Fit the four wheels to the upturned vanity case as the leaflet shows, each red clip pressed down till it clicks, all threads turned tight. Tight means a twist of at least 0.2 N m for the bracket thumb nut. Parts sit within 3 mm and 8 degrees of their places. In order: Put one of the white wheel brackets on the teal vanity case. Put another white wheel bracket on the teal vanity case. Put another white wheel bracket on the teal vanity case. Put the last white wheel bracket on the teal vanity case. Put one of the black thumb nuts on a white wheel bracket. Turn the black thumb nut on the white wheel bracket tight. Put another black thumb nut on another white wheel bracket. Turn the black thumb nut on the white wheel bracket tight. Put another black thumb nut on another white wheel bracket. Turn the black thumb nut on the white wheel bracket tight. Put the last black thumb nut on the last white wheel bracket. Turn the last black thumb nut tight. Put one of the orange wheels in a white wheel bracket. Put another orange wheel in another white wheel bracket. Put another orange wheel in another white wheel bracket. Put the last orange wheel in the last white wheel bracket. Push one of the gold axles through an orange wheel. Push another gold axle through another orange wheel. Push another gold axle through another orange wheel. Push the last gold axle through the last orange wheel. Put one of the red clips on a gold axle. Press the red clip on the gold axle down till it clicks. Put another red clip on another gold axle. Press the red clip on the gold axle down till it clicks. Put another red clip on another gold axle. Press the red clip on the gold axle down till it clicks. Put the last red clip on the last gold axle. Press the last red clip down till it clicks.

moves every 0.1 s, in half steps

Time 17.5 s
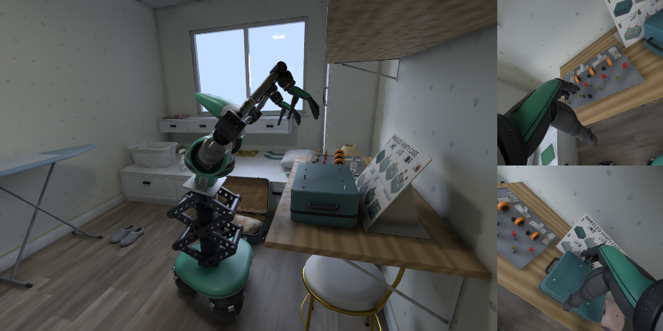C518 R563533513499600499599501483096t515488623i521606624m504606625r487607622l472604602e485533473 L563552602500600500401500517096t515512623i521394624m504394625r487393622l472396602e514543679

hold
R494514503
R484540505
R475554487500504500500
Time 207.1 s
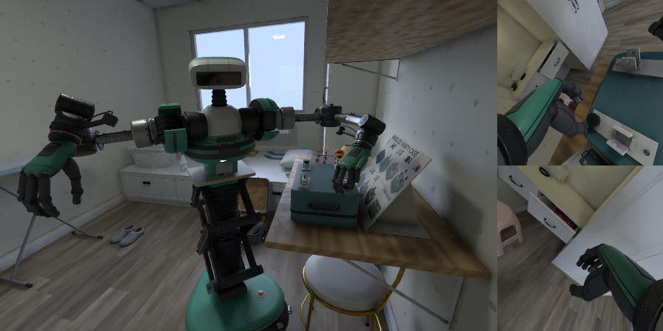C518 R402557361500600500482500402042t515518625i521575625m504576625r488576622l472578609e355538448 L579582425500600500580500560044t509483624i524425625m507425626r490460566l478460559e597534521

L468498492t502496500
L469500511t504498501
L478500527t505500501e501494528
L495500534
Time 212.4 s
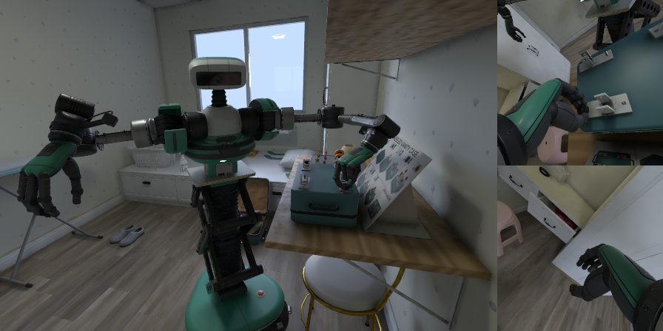C518 R402557361500600500482500402042t515518625i521575625m504576625r488576622l472578609e355538448 L583582433499600500600501505015t516469624i525439625m505439625r491459557l479459552e596534513

L502500501500568500500r499499499l500499499
L500500500498570499500
L502500501498570499500t502478492i496513495m501512494l500499499
L502500501500568500500t501480493i496512495m501511495r500499499e484492450
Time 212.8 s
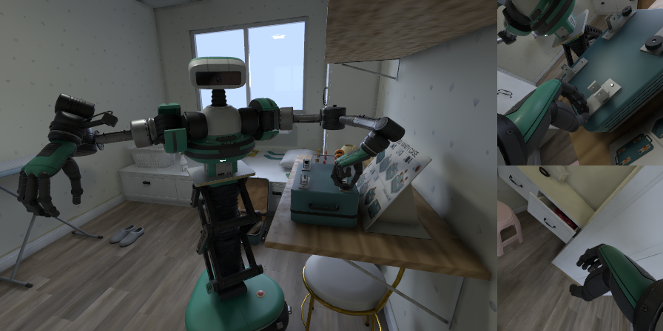C518 R401557361500600500482500402042t515518625i521575625m504576625r488576622l472578609e355538448 L583582433499600499589500454015t516469624i525439625m505439625r490458557l478458551e593533500

L502500501501568498500
L500500500501568498500t501478492i497513495r500499499e483476461
L500500500500568500500t501477491i497514495m500513494
L500500500499564502500
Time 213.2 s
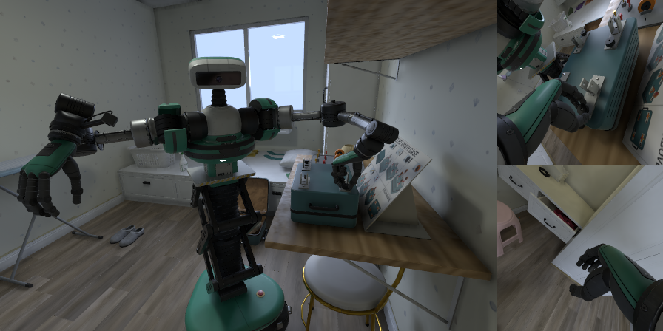C518 R401556361500600500482500402042t515518625i521575625m504576625r488576622l472578609e355538448 L583582433500600500555500416016t516469624i524438625m506439625r490457556l478458551e590528492

L500500500500540500500t501475490i498515494r500499500
hold
hold
Lt501481493i497511496m500510495
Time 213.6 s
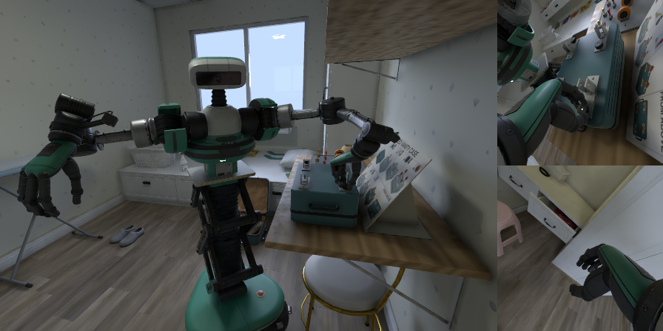C518 R401557361500600500482500402042t515518625i521575625m504576625r488576622l472578609e355538448 L583582433500600500539500408015t516469624i525439625m506439625r490457556l478458551e588525490

Lt500493498i499504499m500504498
L500500500t500501500i500499500m500499500
Lt500501500i500499500m500499500
Lt500501500i500498500m500498500
Lt500502500i499498500m500498500
Lt500505500i499494500m500493500r500501501l500501501
Lt500505500i499493500m500493500r500500503l500500503
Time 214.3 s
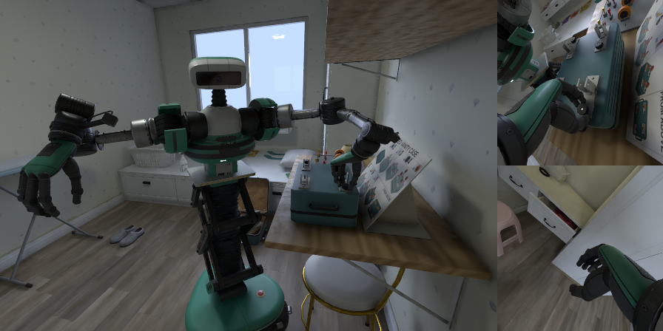C518 R402557361500600500482500402042t515518625i521575625m504576625r488576622l472578609e355538448 L583582433500600500540500408027t516475624i524433625m506433625r490457556l478459552e588525490

Lt499503501i499496500r500501504l500501504
Lm500499500r500503505l501503504
Lr500502506l501502505
hold
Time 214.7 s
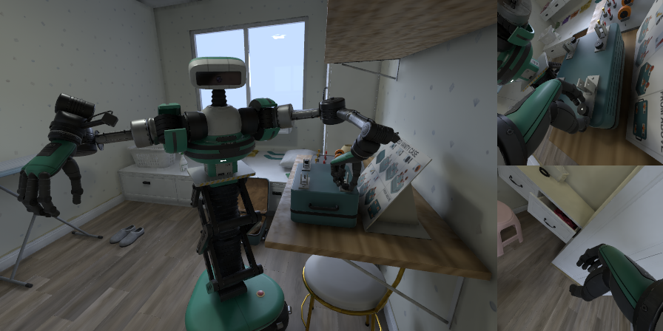C518 R401557361500600500482500402042t515518625i521575625m504576625r488576622l472578609e355538448 L583582433500600500540500408032t515477625i524430625m506430625r490460562l479461557e588525490

L500500500500494500500r500499503
L500500500500460500500r500500502l500500501e506498515
L499500502500424500500l500500501
L501498503500408500500
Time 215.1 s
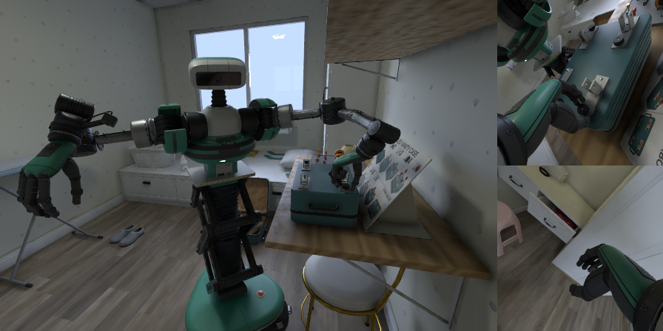C518 R401557361500600500482500402042t515518625i521575625m504576625r488576622l472578609e355538448 L583582433500600500564500423032t515477625i523430625m506430625r490460566l478461559e590525493

L502498501500404500500e523502558
L502498501500404500500
L499496502500404500500
L497498501500402500500
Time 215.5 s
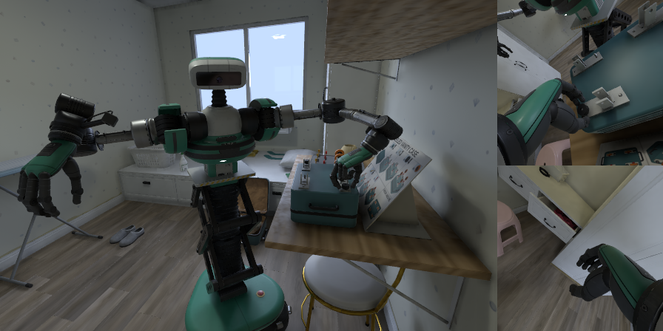C518 R402557361500600500482500402042t515518625i521575625m504576625r488576622l472578609e355538448 L583582433501600501600499494032t515477625i523430625m506430625r490460566l478461559e595526506

L500498500500402500500t500496500i500503500m501503500e515504593
L500498500497402501500t500494500i500505500m501505500
L500498500497410501500t500494500i500505500m500505500
L499498502499444502500t500494500i500505500m500505500
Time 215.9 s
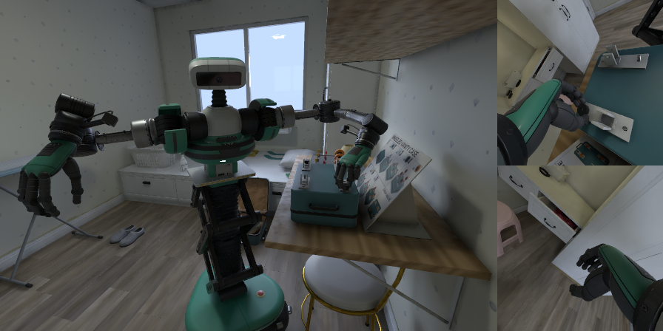C518 R402556361500600500482500402042t515518625i521575625m504576625r488576622l472578609e355538448 L584582433500600500582500557022t515472625i523435625m506435625r490460566l478461559e597528525

L497498501500480500500t500500499i500505500m500505500
Li500505500m500505500
Lt502490498i500503499m500503499
Lt503476493i499507497m499507496r500500498l501500498
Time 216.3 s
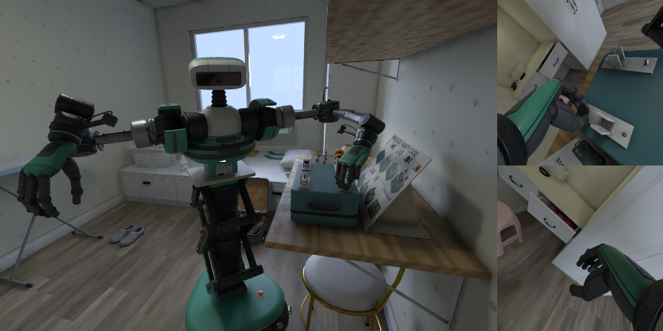C518 R401557361500600500482500402042t515518625i521575625m504576625r488576622l472578609e355538448 L583582433500600501580500560019t514472625i524438625m506438625r490460566l478461559e597529528

Lt504464487i498512495m499512494r500500497
Lt505464484i497515494m499514493r500500497l501500497
L498498499t506465485i497516494r500500497
L498498499500504500500t506466485r500500497l500500498
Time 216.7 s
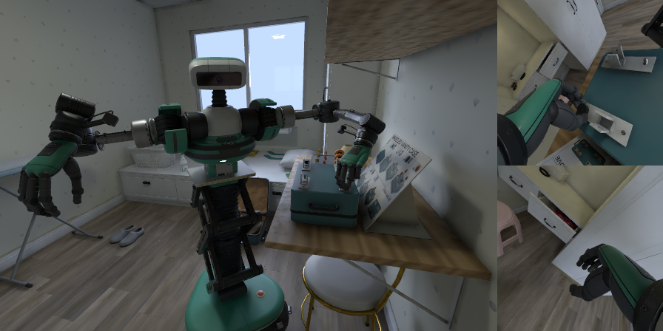C518 R402556361500600500482500402042t515518625i521575625m504576625r488576622l472578609e355538448 L584582433500600500580500560016t513469624i523437625m506438625r490460562l479461556e597529528

L498498499498528499500r500500497l500500498
L498498499498556499500r500500497l500499498e501488448
L498498499499568502500
L498498499499570502500i498517494r500499497l500499498
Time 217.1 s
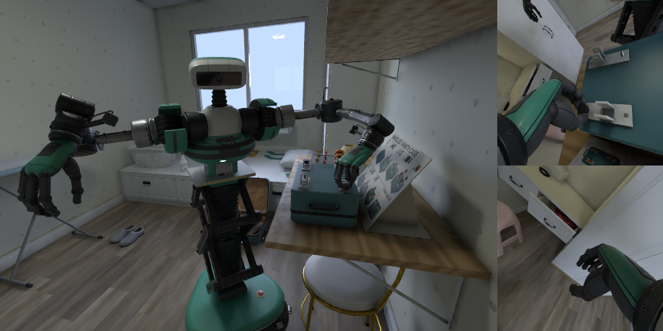C518 R402557361500600500482500402042t515518625i521575625m504576625r488576622l472578609e355538448 L584582433500600500597500524016t515469624i523437625m506439625r490460559l479460554e597527519

L498498499500570500500
L497500501500570500500e489492432
L497500501500570500500t504467485r499499499l500499498
L497500501500570500500
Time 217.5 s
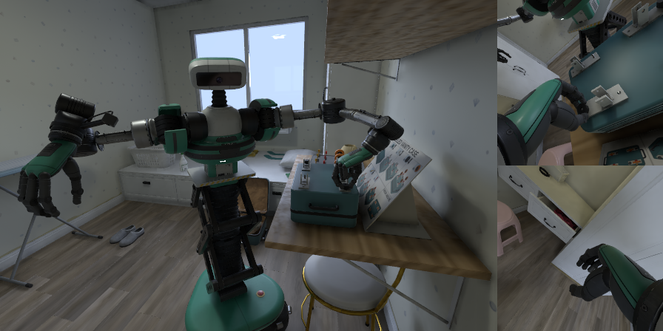C518 R402557361500600500482500402042t515518625i521575625m504576625r488576622l472578609e355538448 L584582433500600499596500473016t515469624i524437625m506439625r490458557l478459551e595526506

L497500501500570500500
L497500501501570498500i497518493r500498499e480490448
L497500501501570498500
L497500501500570500500
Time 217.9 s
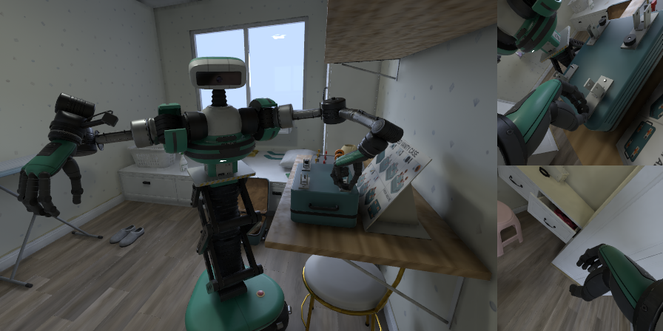C518 R402557361500600500482500402042t515518625i521575625m504576625r488576622l472578609e355538448 L584582432500600500570500429015t515468624i525437625m506439625r490457556l478458551e591525495

L499500502500570500500
L499500502500564500500e487490477
L499500502500540500500
L499500502501516498500t501467485
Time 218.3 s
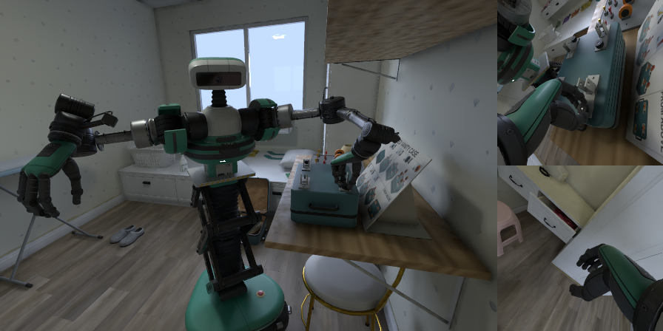C518 R401557361500600500482500402042t515518625i521575625m504576625r488576622l472578609e355538448 L583582432500600500540500408015t517468624i525438625m505439625r490457556l478458551e588524490

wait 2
Lt500475490i496513495m500511495
Lt500491498i499504499m500504499
Lt500501500i501500500m500499500
Lt500501500i501499500m500499500
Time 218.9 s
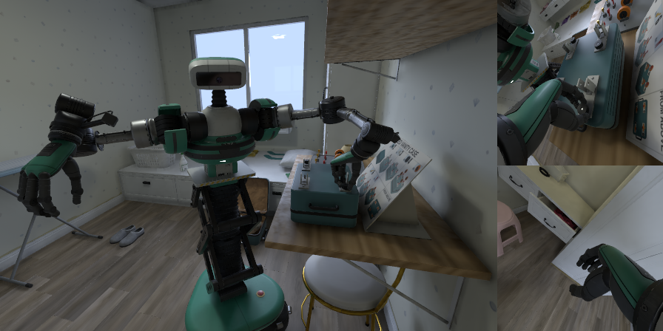C518 R402557361500600500482500402042t515518625i521575625m504576625r488576622l472578609e355538448 L583582433500600500539500408018t517470625i525437625m505438625r490457556l478458551e588524490

Lt500501500i500498500m500498500
Lt500501500i500498500m500497500
Lt500505500i500495500m500494500r500501501l500501501
Lt499506499i499495500m501493500r500500503
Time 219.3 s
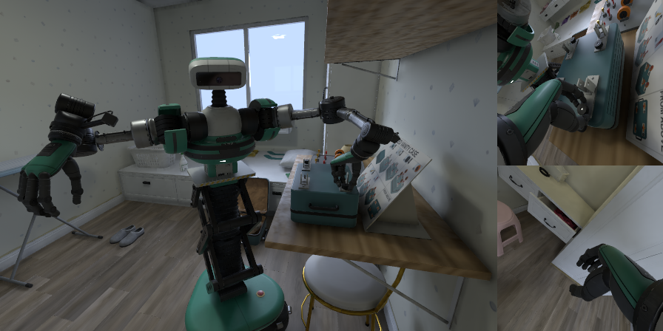C518 R402557361500600500482500402042t515518625i521575625m504576625r488576622l472578609e355538448 L583582433500600500539500408026t517474625i526432625m505433625r490457556l478459551e588524490

Lm501496500r500501504l500501504
Lt499501500i499499500r500502507
Li499500500l501501506
Lr500500503l501500503
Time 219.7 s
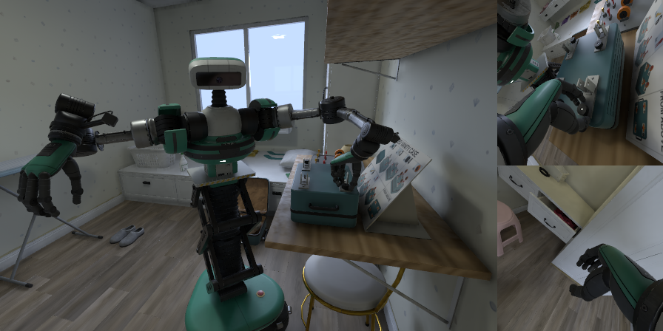C518 R401557361500600500482500402042t515518625i521575625m504576625r488576622l472578609e355538448 L583582433500600500539500408031t516476624i524430625m506430625r490459564l478460557e588524490

L500498500500494500500r500500502l500500503
L500498500500460500500l500500502
L500500500500424500500l500501502
L501500503500406500500r500501501e522508544
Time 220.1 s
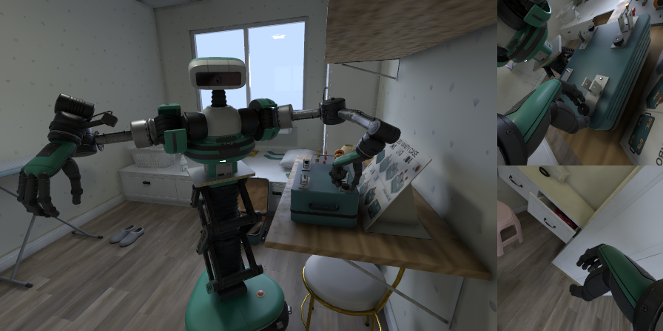C518 R401557361500600500482500402042t515518625i521575625m504576625r488576622l472578609e355538448 L583582432500600500570500429031t515476625i524430625m506430625r490459565l478461559e590525492

L501498503500404500500
L501498503500404500500e523498570
L499500502500402500500
L500496500499402502500
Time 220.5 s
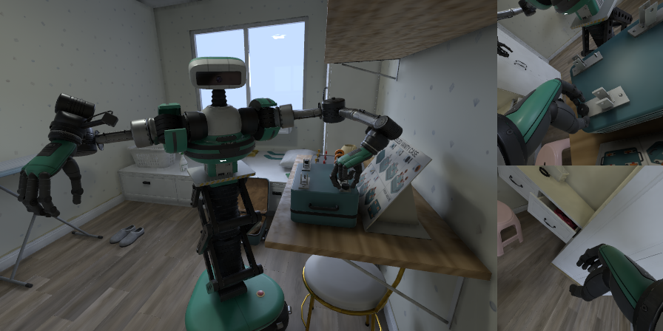C518 R401557361500600500482500402042t515518625i521575625m504576625r488576622l472578609e355538448 L583582433501600501600499494031t515476625i524430625m506430625r490460566l478461559e595526506

L500498500499404502500t500497500i500503500m500502500
L499498502500404500500t500495500i500505500m500505500
L499498502500408500500t499495500i500505500e505508587
L498498499497442501500t499495500i500505500m500505500
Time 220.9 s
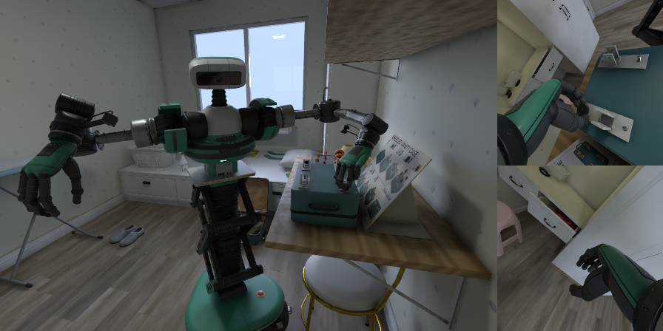C518 R402556361500600500482500402042t515518625i521575625m504576625r488576622l472578609e355538448 L584582433500600501582500558022t515472625i524435626m506435625r490460566l478461559e597528525

L498498499t500498500i500505500m500505500
Lt501500500i500506500m500505500
L498500499500500500500t501497500i500501500m501500500
Lt502484496i499506498m500504498r500500499l501500499
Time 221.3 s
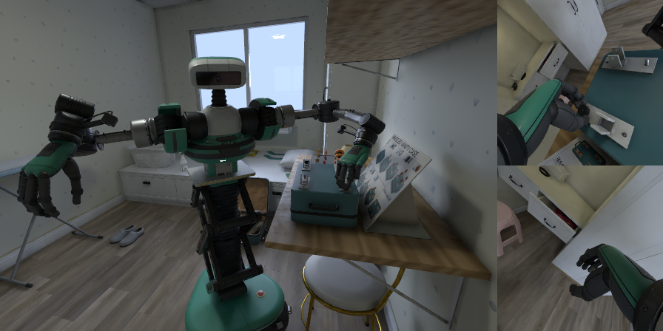C518 R401557361500600500482500402042t515518625i521575625m504576625r488576622l472578609e355538448 L583582432500600500580500560020t514474625i524439626m506438625r490460566l478461559e597529528

Lt503471489i498511495m499509495r500500497l501500497
Lt505463484i497516494m499515493
Lt505466485r500500497l501500497
L498498499500506500500i497517493r500500497
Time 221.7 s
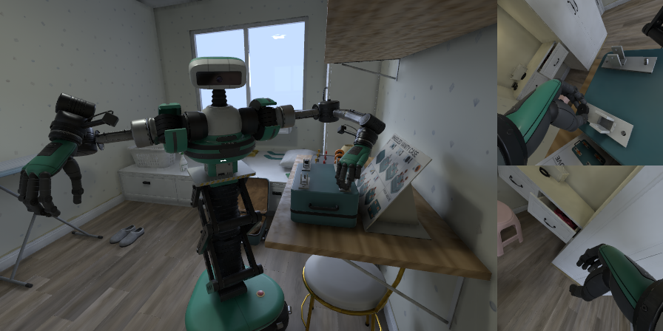C518 R402557361500600500482500402042t515518625i521575625m504576625r488576622l472578609e355538448 L584582433500600500580500560016t513469624i524438626m506439625r490460562l479461556e597529528

L498498499500530500500m499515493l501499498
L497498501500554500500r500500497l500500498
L497498501500566500500e499488440
L498498499500570500500r500499497l500500498
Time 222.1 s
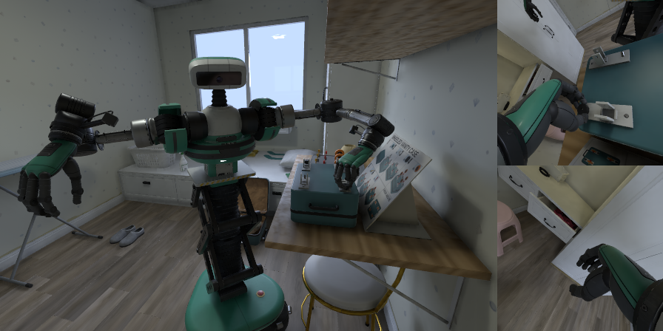C518 R402557361500600500482500402042t515518625i521575625m504576625r488576622l472578609e355538448 L584582433500600500597500525016t515469624i525438625m505440625r490460559l479461554e597527519

L497498501500570500500
L497498501500570500500
L499500502500570500500t501467486i496518493m500513494r499499499l500499499e485490440
L498500504500570500500
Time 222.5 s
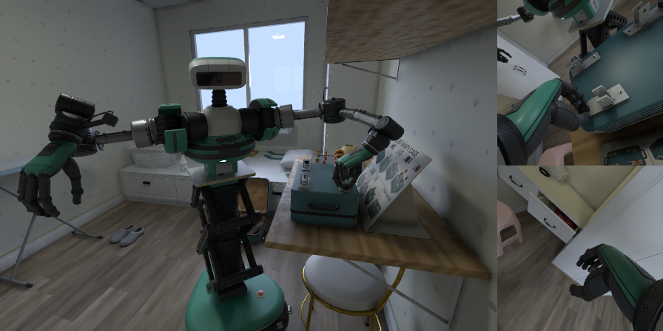C518 R402557361500600500482500402042t515518625i521575625m504576625r488576622l472578609e355538448 L584582432499600500598500480014t519469624i525438625m505441624r490459557l479460552e594526505

L498500504500570500500t497468486i495519493r500499499l500499499
L499500502501568498500
L501500503501550498500
L500500504500532500500t493469486i497521492r499499499l500499499
